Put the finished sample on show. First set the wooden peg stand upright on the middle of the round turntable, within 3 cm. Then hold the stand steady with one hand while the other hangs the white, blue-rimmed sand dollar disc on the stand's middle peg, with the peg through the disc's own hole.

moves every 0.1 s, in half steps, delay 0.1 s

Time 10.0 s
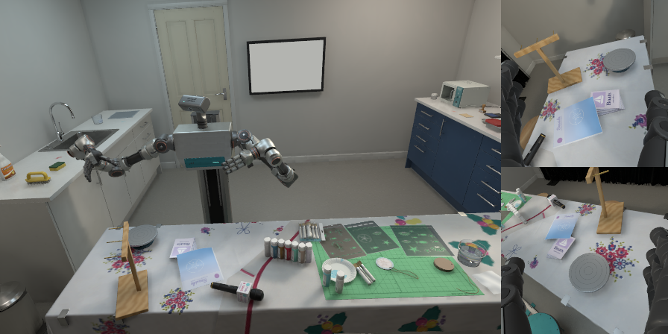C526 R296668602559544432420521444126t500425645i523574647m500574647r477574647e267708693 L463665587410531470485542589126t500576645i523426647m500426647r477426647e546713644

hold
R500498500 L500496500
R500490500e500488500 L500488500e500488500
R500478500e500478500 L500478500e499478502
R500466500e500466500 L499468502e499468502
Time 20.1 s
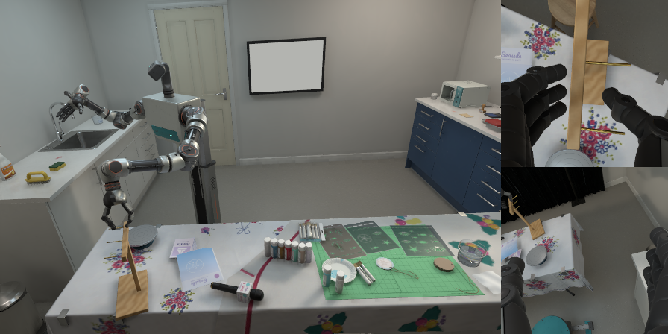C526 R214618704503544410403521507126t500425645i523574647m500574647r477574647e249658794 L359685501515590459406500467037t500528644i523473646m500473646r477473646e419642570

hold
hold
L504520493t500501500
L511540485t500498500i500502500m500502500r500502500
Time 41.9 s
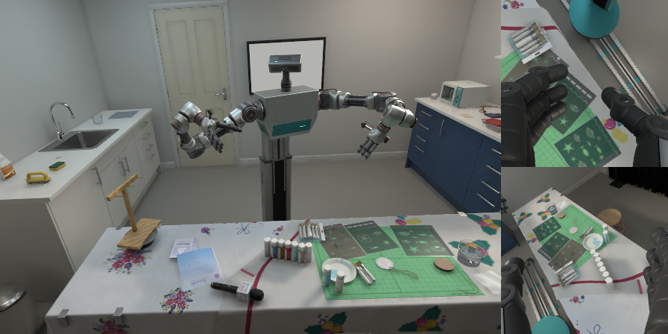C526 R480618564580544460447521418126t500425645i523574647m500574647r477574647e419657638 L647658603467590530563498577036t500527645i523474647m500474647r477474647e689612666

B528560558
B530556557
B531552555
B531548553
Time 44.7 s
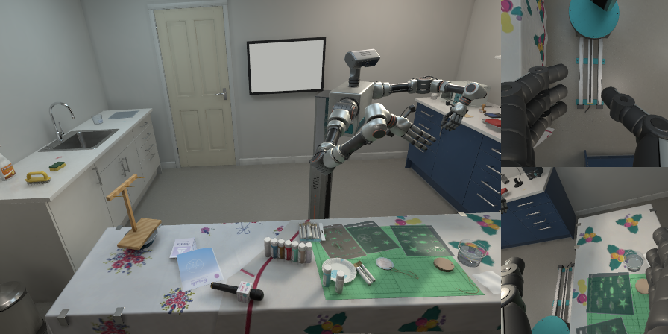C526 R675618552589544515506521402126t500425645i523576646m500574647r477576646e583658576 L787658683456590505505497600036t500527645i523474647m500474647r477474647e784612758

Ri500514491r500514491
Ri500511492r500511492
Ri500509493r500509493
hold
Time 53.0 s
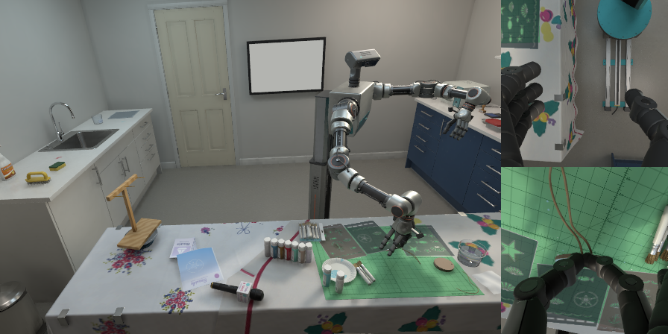C526 R661734517502600504407503462000t500492646i523587641m500503647r477587641e600664571 L777660652457590491507513599089t500554645i523447647m500447647r477447647e781615739

R542438566516524495500i500495503r500495503 L457508419484494510500
R543442569516524495500i500495502r500495502 L455512418486492512500
R543442569516524497500i500498501r500498501 L452514420485492514500
R543442569518524497500i500498501r500498501 L449514423486490518500
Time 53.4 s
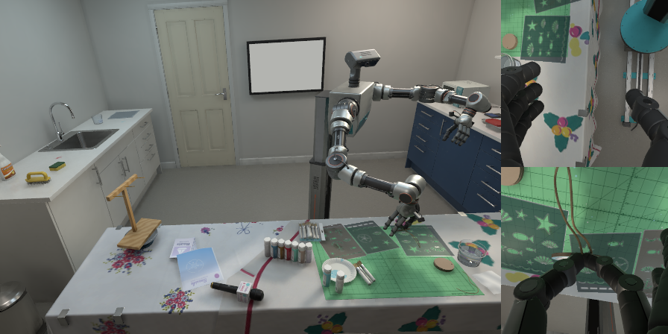C526 R668722530506599512403508477000t500492646i523582644m500503647r477582644e598663572 L769662636451585481502522597089t500554645i523447647m500447647r477447647e777620727

R543440569518524497500i500497501r500497501 L448516427489488522500
R543440569517524499500i500498501r500498501 L445522430490486524500
R543440569517524499500i500498501r500498501e516500495 L442524433491486529500
R545442569519522500500i500499500r500499500e516490490 L442528437495486530500
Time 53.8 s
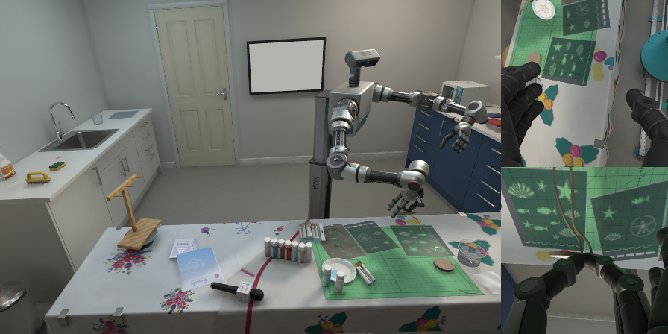C526 R679708547510597522401511499000t500492646i523579645m500503647r477579645e599663571 L756666618439573469488530595089t500554645i523447647m500447647r477447647e772628717

R546442567519522500500e515480486 L443530444497486530500
R544440567519522500500e516474484 L440532451498488531500
R543440569518522502500e519484487 L440532458500488532500
R543440569518524502500e526494492 L441532462503488530500
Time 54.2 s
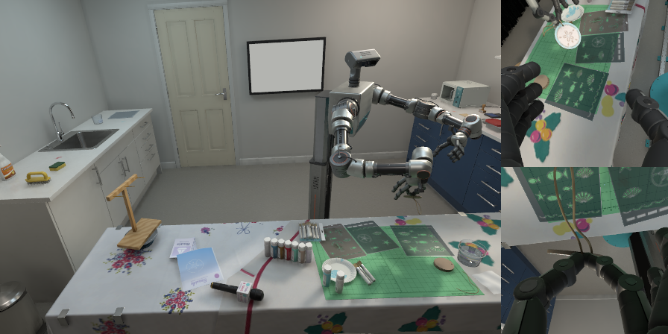C526 R688695562514594532402509516000t500492646i523578645m500503647r477578645e602659569 L743672605427557462472526592090t500554645i523447647m500447647r477447647e765640709

R543440569518522502500e528492490 L440532466505488529500
R542442566520522502500e532496491 L439526474508486528500
R540446563518520502500 L442518483507486523500
R535454555516516503500e531500495 L453510489507486517500
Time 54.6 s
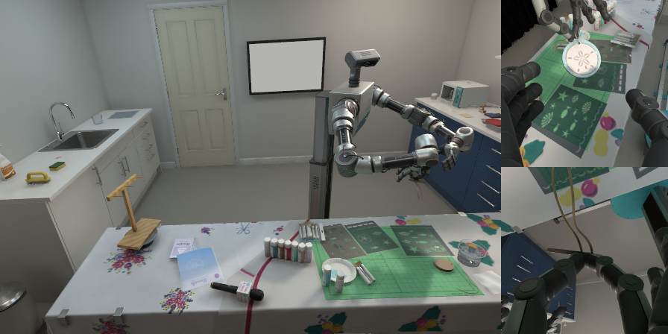C526 R697682577518589541406504534000t500492646i523578645m500503647r477578645e608657567 L729678599420542457459515590090t500554645i523447647m500447647r477447647e758651705

R525464540512512502500e520486492 L466508493506490513500e505504510
R512482521e506488494 L484506497e509492505
L496502499501498503500
R501500498502500501500
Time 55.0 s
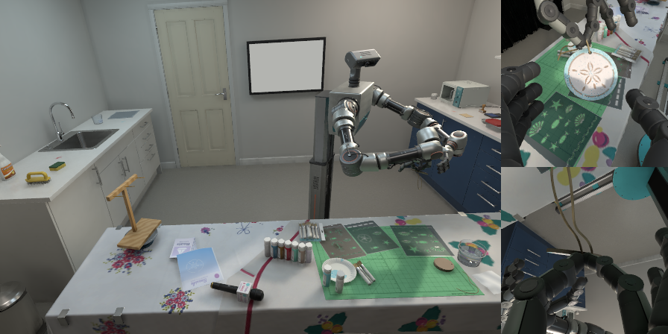C526 R701676584520587545409500541000t500492646i523578645m500503647r477578645e612656565 L723679597420538454453508588090t500554645i523447647m500447647r477447647e758653707

hold
hold
hold
hold
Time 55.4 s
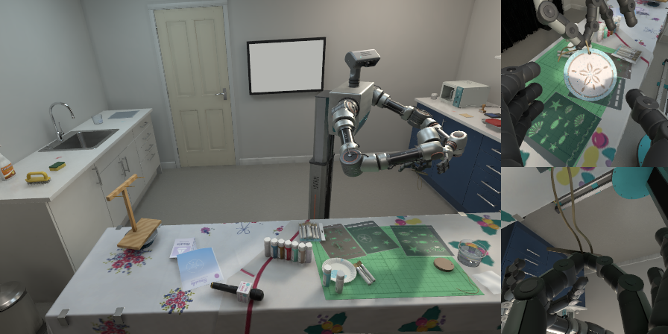C526 R701676584520587546409500541000t500492646i523578645m500503647r477578645e613656565 L723679597420537453453508588090t500554645i523447647m500447647r477447647e758653707

hold
L488496498504492495500e530452512
L478494497507484490500e548410520
L479498501511478487500e545392517
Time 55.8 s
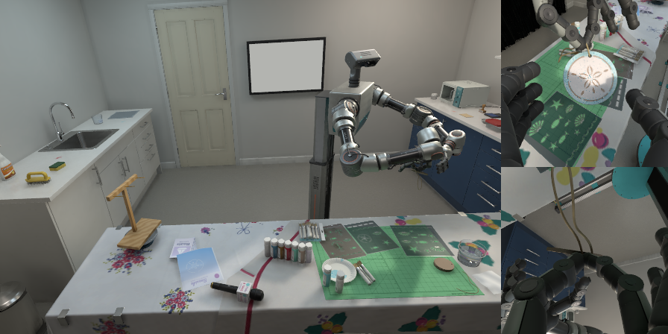C526 R701676584520587546409500541000t500492646i523578645m500503647r477578645e613656565 L721679597423540451450507586090t500554645i523447647m500447647r477447647e761649708

L477498501513476485500e529392507
L475498500513476485500e514394496
L475498498513476487500e501396490
L474500496513476487500e485402481
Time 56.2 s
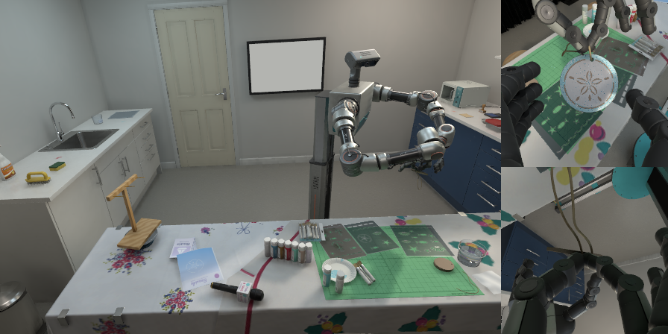C526 R701676584520587546409500541000t500492646i523578645m500503647r477578645e613656565 L716679596437552443436506577090t500554645i523447647m500447647r477447647e767626709

L471504493511480487500e475420473
L475512486507486490500e473452472
L479516481e474482471
L483518482e481500479
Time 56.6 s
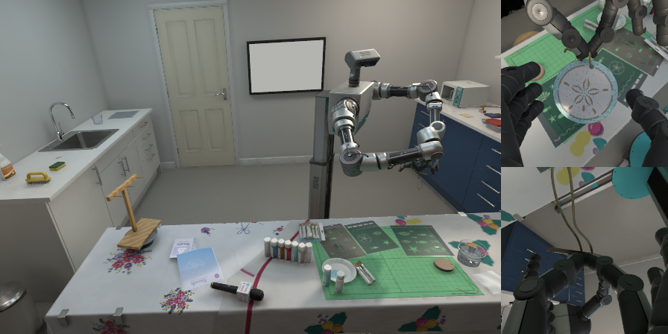C526 R701676584520587546409500541000t500492646i523578645m500503647r477578645e613656565 L711680594448561440427506568090t500554645i523447647m500447647r477447647e763610704

L488512486e488506486
L494508494e494508492
Le499504497
hold
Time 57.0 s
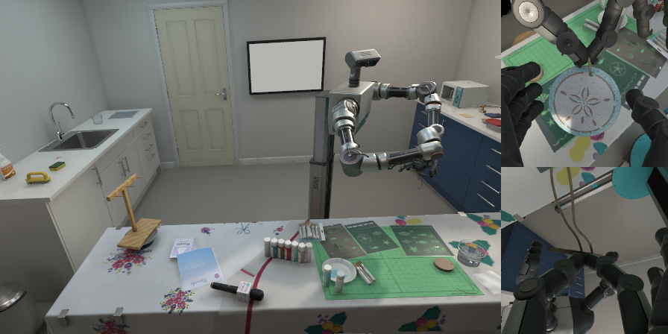C526 R701676584520587546409500541000t500492646i523578645m500503647r477578645e613656565 L709683592448561440427506568090t500554645i523447647m500447647r477447647e760611701

hold
hold
hold
L502500501501502498500
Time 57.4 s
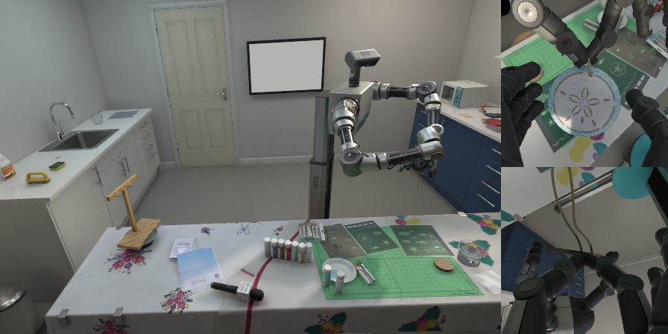C526 R701676584520587546409500541000t500492646i523578645m500503647r477578645e613656565 L709683592448561440427506568090t500554645i523447647m500447647r477447647e760611701

L502498501
hold
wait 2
Lt500492500i500513501r500513501
hold
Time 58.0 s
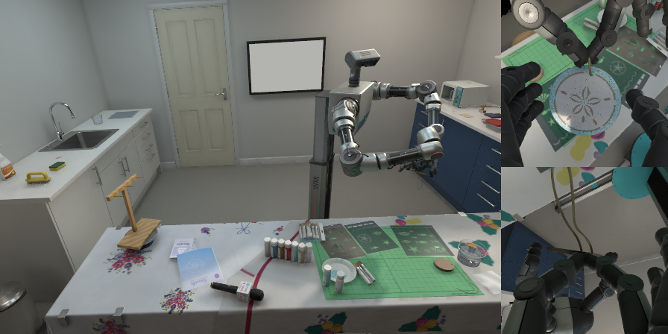C526 R701676584520587546409500541000t500492646i523578645m500503647r477578645e613656565 L709683592448561440428506569090t500554645i523447647m500447647r477447647e760610700

Li500513500r500513500
Li500512500r500513500
Lt500493499i500511500r500513499
Lt500490499i500510500r500513499
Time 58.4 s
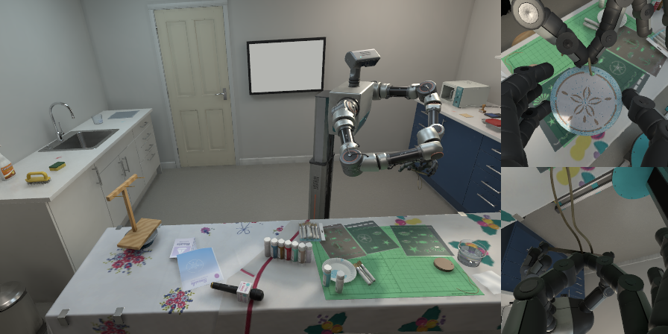C526 R701676584520587546409500541000t500492646i523578645m500503647r477578645e613656565 L709683592448561440428506569084t500549645i523462648m500447647r477458648e760610700

Lt500487499i500510500r500513499
Lt500484498i500510499
Lt500482498i500509499
Lt500482499i500509499
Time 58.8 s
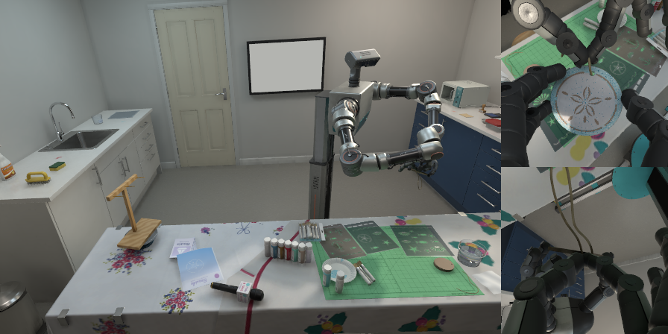C526 R701676584520587546409500541000t500492646i523578645m500503647r477578645e613656565 L709683592448561440428506569083t500547644i523474648m500447647r477459648e760610700

hold
hold
hold
hold
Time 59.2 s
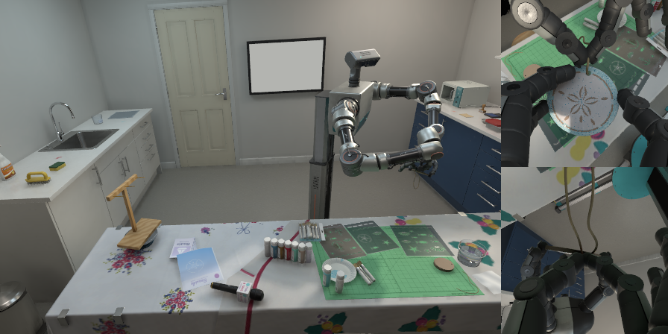C526 R701676584520587546409500541000t500492646i523578645m500503647r477578645e613656565 L709683592448561440428506569079t500544644i523482647m500447647r477455648e760610700

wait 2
Rt500519489i500503499m500471481r500503499
Rt500507495i500512494m500488492r500512494
Rt500495499i500518489m500507498r500518489
Rt500491499i500515491m500512499r500515491
Rt500490500i500513491m500514500r500513491
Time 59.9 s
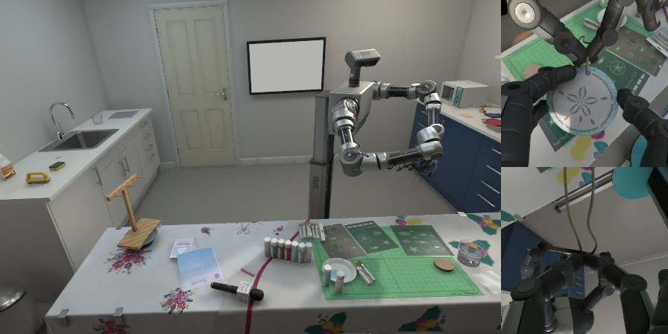C526 R701676584520587546409500541000t500490644i523591638m500506646r477591638e613656565 L709683592448561440428506569078t500543645i523483647m500447647r477455648e760610700

Rt500491501i500509493m500511501r500509493
Ri500506495m500504501r500506495
Rt500495501
Rt500495501m500499500 L498500499500502500500
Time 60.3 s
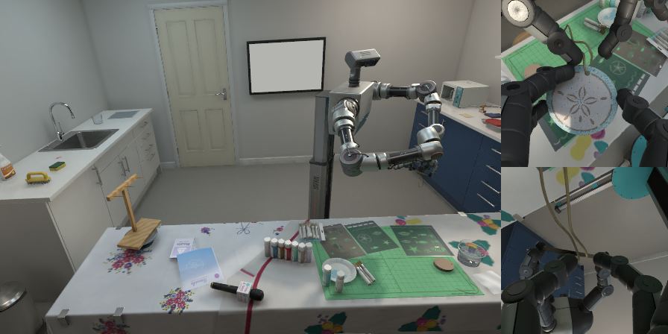C526 R701676584520587546409500541016t500484644i523601631m500517646r477601631e613656565 L709683592449561440427506569078t500543645i523481647m500447647r477454648e760610700

R500498500m500499500
R495496488m500499500
R487494469
R478488451
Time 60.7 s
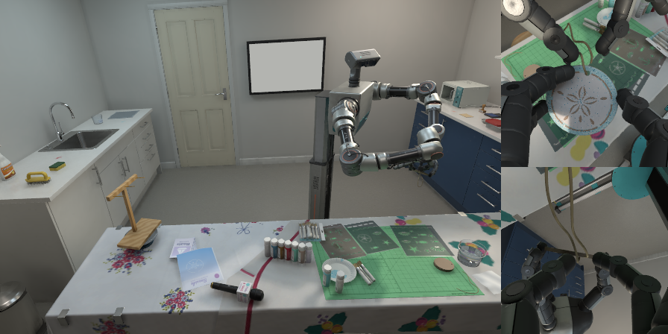C526 R700676582520587546409500540018t500481645i523603629m500516647r477603629e612655565 L709683592448561440428506569078t500543645i523482647m500447647r477454648e759610700

R472480438t500502500
R471472434t500503500 L500500500
R471466434e480458489
R473468441t500502500e484462491
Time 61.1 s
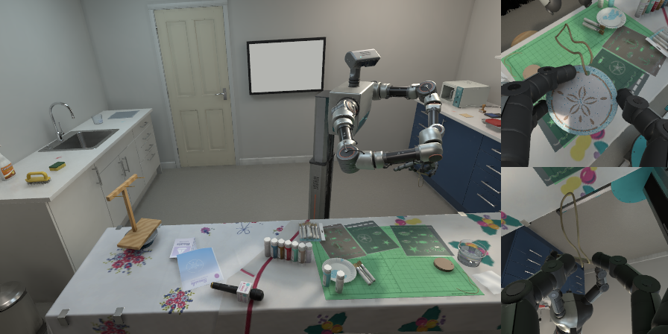C526 R695671569520586546409500540017t500481645i523603629m500516647r477603629e609650564 L709683592448561440428506569078t500543645i523482647m500447647r477454648e759610700

R477472453e490468493
R486482470e493478496
hold
hold
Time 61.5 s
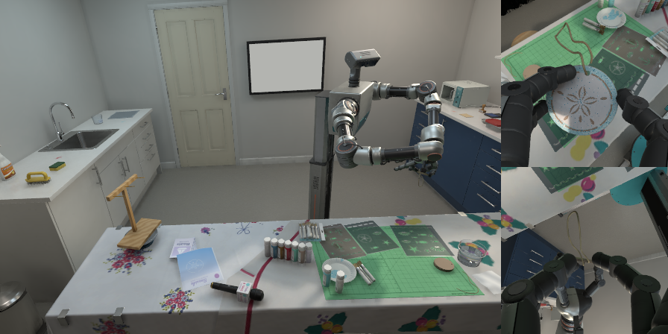C526 R690666560520587546409500541016t500482645i523603629m500516647r477603629e606643562 L709683592448561440428506569078t500543645i523482647m500447647r477454648e759610700

hold
R500500500
Rm500501500
Rt500490503i500495504m500510503r500495504
Rt500473506i500488509m500528505r500488509
Rt500455503i500479513m500546502r500478514
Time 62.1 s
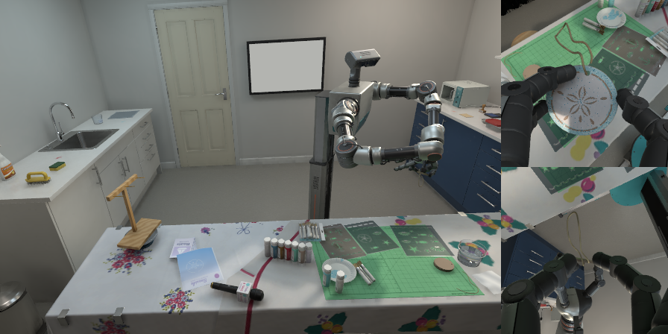C526 R690666560520587546409500541019t500481646i523602630m500518647r477602630e606643562 L709683592448561440428506569078t500543645i523482647m500447647r477454648e759610700

Rt500450497i500478513m500547497r500478513
Rt500464495i500482509m500533495r500482509
Ri500490505
Rt500490497
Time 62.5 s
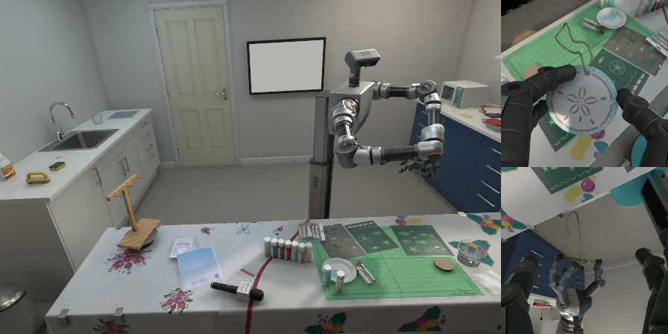C526 R690666560520587546409500541106t500439649i523581643m500563650r477581644e606643562 L709683592448561440428506569078t500543645i523482647m500447647r477454648e759610700

hold
R502500501499500497500t500500498i500496500m500498499r500496500 L502500501
R509498505496494494500t500508499i500491500m500492499r500490500 L505498504498500506500
R515496511490488493500t500511499i500488500m500489499r500488500 L512494508498498512500e516514516
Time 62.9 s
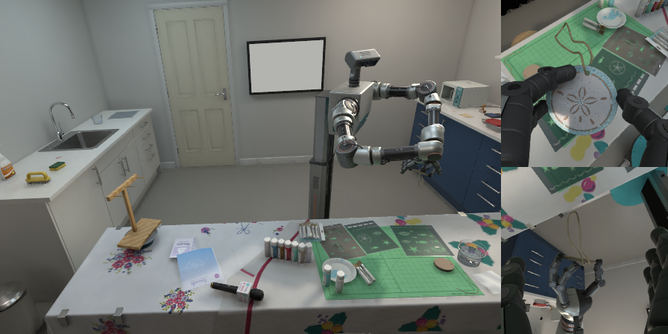C526 R691666560520587546409500541126t500425646i523574647m500573647r477574646e606643562 L709683592448561440428506569078t500543645i523482647m500447647r477454648e759610700

R524494518485482489500t500510500i500489500m500489500r500488500 L518492510496498518500e520518521
R527492521482480486500t500508500i500489500m500488500r500488500 L524490512496500520500
R531490522482478486500t500507500i500489500m500488500r500488500 L529490516495498523500
R531492522480476485500t500506500i500489500m500488500r500488500 L534488517494498525500
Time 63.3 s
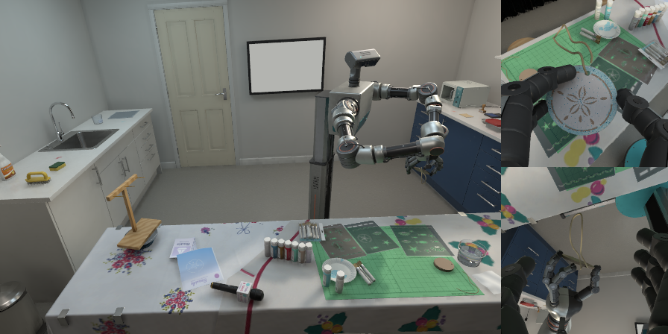C526 R695664563523589539405512528104t500438645i523559647m500559647r477558647e608643562 L712681594442553439427499569078t500543645i523483647m500447647r477454648e764614705

R532492525480474485500t500506500i500489500m500488500r500488500 L538490519493498527500
R530490524479474487500t500507500i500489500m500488500r500488500 L544490520491496527500
R531492522479476487500t500509499i500489500m500488500r500488500 L547492524492496525500
R531492522479476487500t500510499i500489500m500488500r500488500 L550494529490496524500
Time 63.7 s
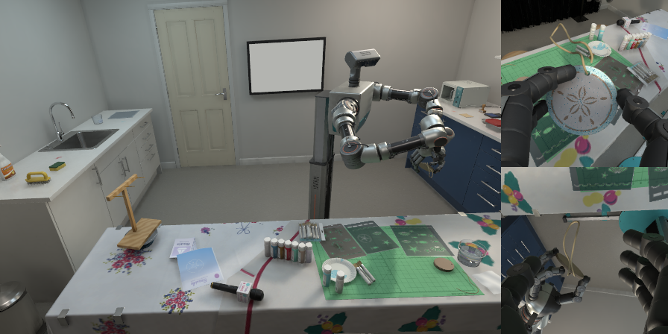C526 R702663568526592529403525507082t500444646i523546647m500544647r477544647e613644561 L721678598434538435427489567078t500543645i523483647m500447647r477454648e770624714

R530492524478474489500t500510500i500488500m500488500r500488500 L555494532490494526500
R532492525478474491500t500511500i500488500m500488500r500488500 L558498535490492526500
R532492525478474491500t500510500i500488500m500495500r500495500 L562500537488492524500
R530492524478474491500t500511500i500494500m500495500r500495500 L564500542487492521500
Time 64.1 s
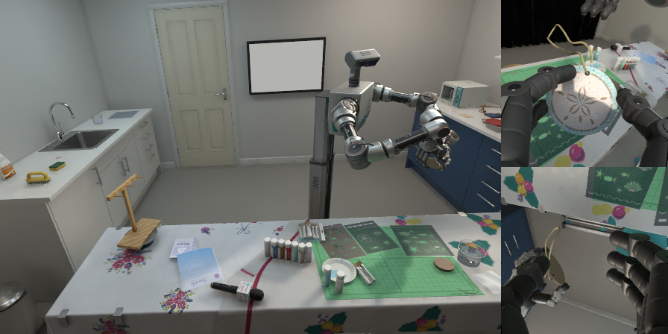C526 R708661572529594520406532487061t500453645i523534647m500532647r477531647e618645561 L731677603432523431427481566078t500543645i523483647m500447647r477454648e775634725

R531492522477474493500t500512500i500495500m500496500r500497500 L564502544487492521500
R531490522475474492500t500512500r500497500 L561504545488492519500
R531492522475474494500t500502500m500499500r500499500 L561508547488490517500
R530492524477474495500t500506499i500496499m500496499r500496499 L558510548489490515500
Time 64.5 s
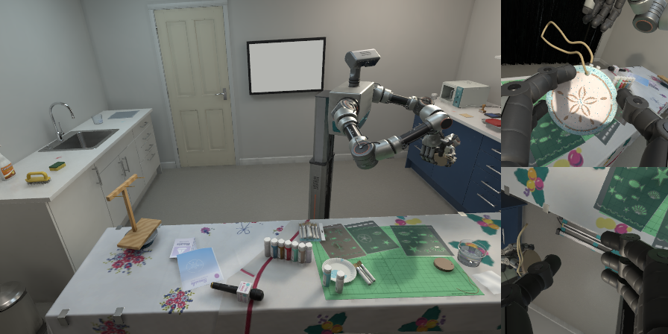C526 R715659577532594510413533463042t500465645i523525647m500525647r477525647e625645561 L745677613434505425426475563078t500543645i523483647m500447647r477454648e778643737

R530492524476476496500t500503500i500499500m500499500r500499500 L557510550489490515500
R531492522476476496500t500505500 L555510551489490513500
R532492523476474496500t500504499i500499500m500499500r500499500 L554510553490490511500
R532492525475474498500t500510498i500496499m500496499r500496499e536480499 L552510553490490511500
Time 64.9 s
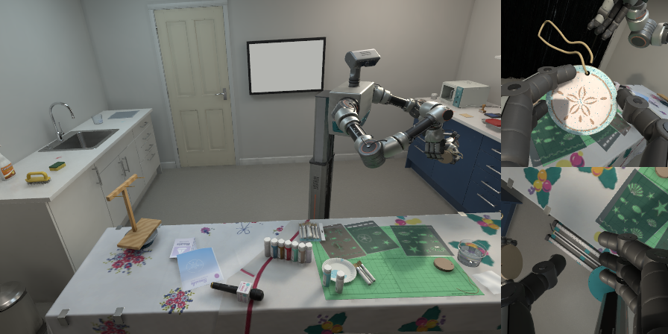C526 R722658583535594497425526439034t500471645i523523647m500523646r477523646e634644561 L759678625441490420424472559078t500543645i523483647m500447647r477454648e778650748

R530492524475474500500t500502500i500500499m500499500r500499500e534474498 L550512554488490511500
R531492522477474501500i500502500m500502500r500502500e535478501 L547512555489490509500
R531492522477476501500e537486503 L542512551491490508500
R527494521479478501500 L538510546494492506500
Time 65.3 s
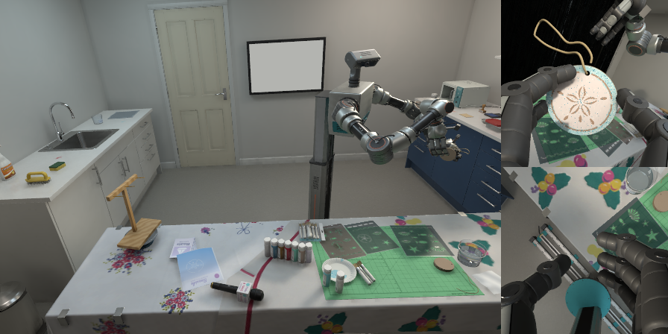C526 R729656588537592487440513421028t500476644i523522646m500522646r477522646e642639561 L770681637448479417422470556078t500543645i523483647m500447647r477454648e777655758

R522494517483482501500 L529508539494494504500
R517496512487486500500 L522506530495494503500
R508498507492492499500 L512504514
hold
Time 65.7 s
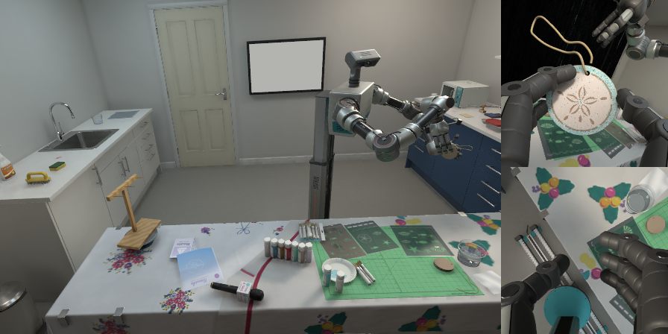C526 R734655591538590480450502413031t500475645i523524646m500524646r477524646e649637563 L777682645453474415421470553078t500543645i523483647m500447647r477454648e777657765

hold
L498500499
hold
hold
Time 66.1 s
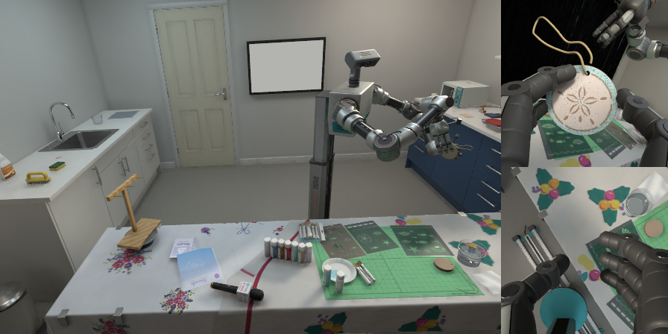C526 R735654592539590479452500412032t500475645i523524646m500524646r477524646e649637563 L778682646454474415420470552078t500543645i523483647m500447647r477454648e777657766

R500500500 B498499497
B494496493
B490494488
L494498498500500500500 B486492484
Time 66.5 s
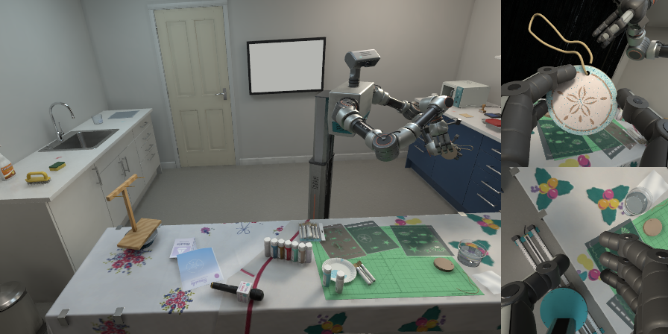C526 R733655591538590479452500413032t500475645i523524646m500524646r477524646e646637563 L776683645454474415421470553078t500543645i523483647m500447647r477454648e776657764

B483489480
B480486476
B476484472
B473482468
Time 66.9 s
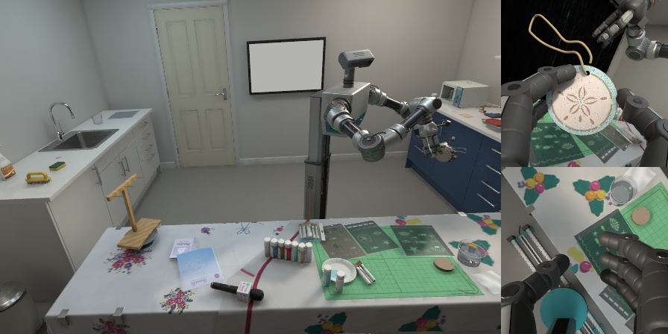C526 R719654586537590477447500415032t500475645i523524646m500524646r477524646e629637562 L765683638449473418423470557078t500543645i523483647m500447647r477454648e770657756

B470478464
B467474461
B465471458
B463468454
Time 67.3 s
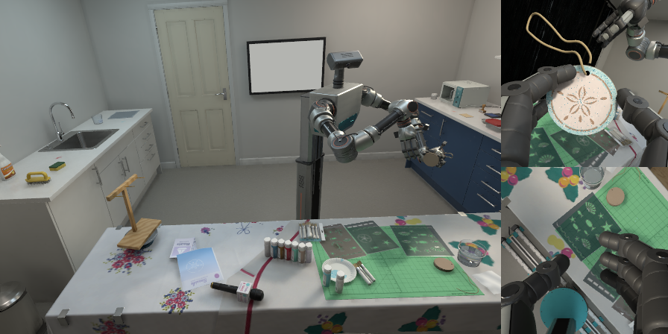C526 R691655579535590473439500421032t500475645i523524646m500524646r477524646e596637564 L742683626441473424430470564078t500543645i523483647m500447647r477454648e757657741

B461463451
B459459449
B458455447
B459451445
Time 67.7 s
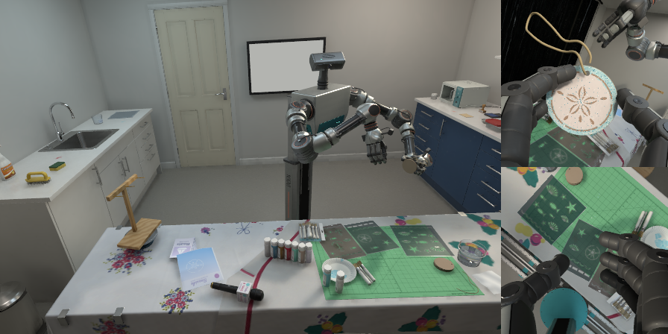C526 R642655569530590468427500432032t500475645i523524646m500524646r477524646e551637569 L700683607430473434441470575078t500543645i523483647m500447647r477454648e736657720

L498498499 B459448443
B460444442
B461440441
B463437439
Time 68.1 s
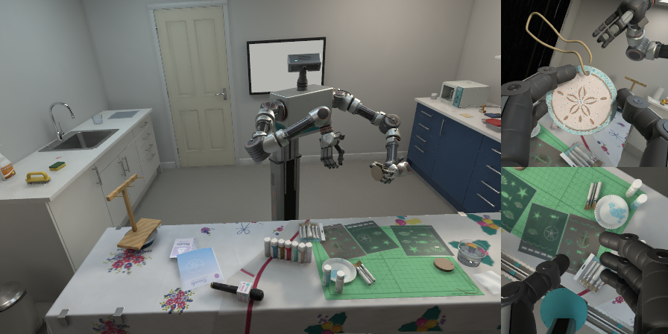C526 R587655562524590463416500445032t500475645i523524646m500524646r477524646e497637578 L650683590419473447455470584078t500543645i523483647m500447647r477454648e706657695

B466435438
B468433438
B471432439
B475431439
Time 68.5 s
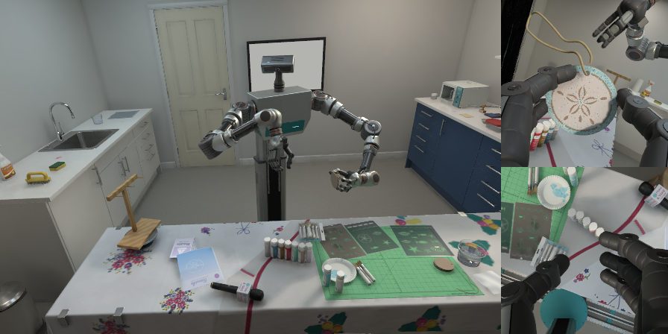C526 R533655561518590460408500460032t500475645i523524646m500524646r477524646e440637593 L600682578412474461469470590078t500543645i523483647m500447647r477454648e667657669

B480431440
B483431440
B485433441
B489435443
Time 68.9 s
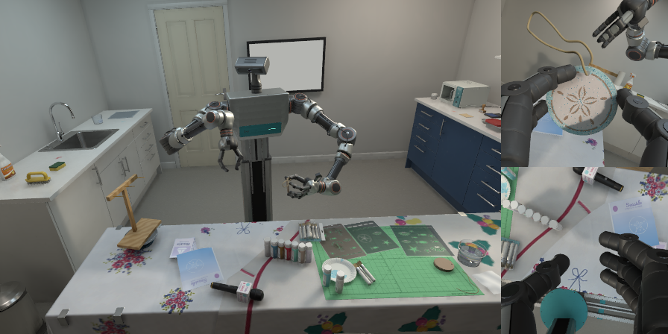C526 R472654564510590457403500477032t500475645i523524646m500524646r477524646e387637612 L541682568406474478486470594078t500543645i523483647m500447647r477454648e624657645

B493437445
B496440447
B499444449
B501448452
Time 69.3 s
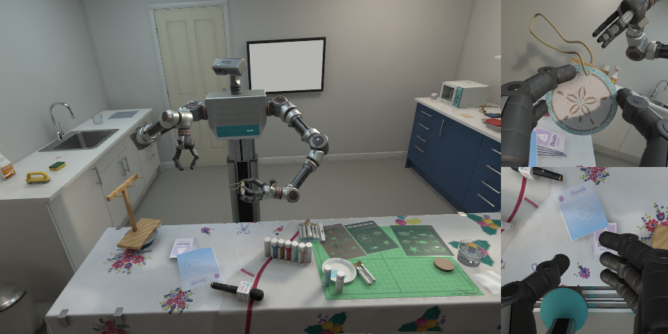C526 R411654573502590456400500496032t500475645i523524646m500524646r477524646e343637633 L480682564404474496505470595078t500543645i523483647m500447647r477454648e583657625

B502451455
B503455458
B505460461
B506465464
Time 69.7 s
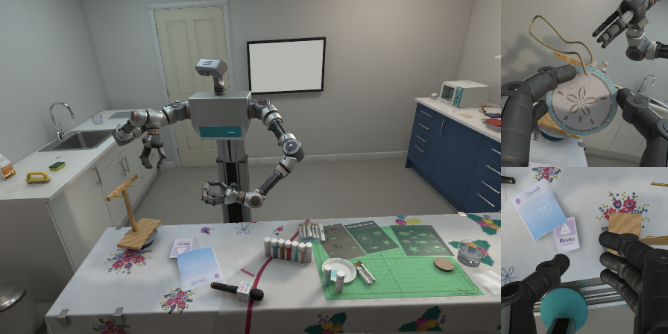C526 R370655583496590456401500510032t500475645i523524646m500524646r477524646e311637651 L437682564404474510518470594078t500543645i523483647m500447647r477454648e547657611

B506469468
B506473472
B505477476
B504481480
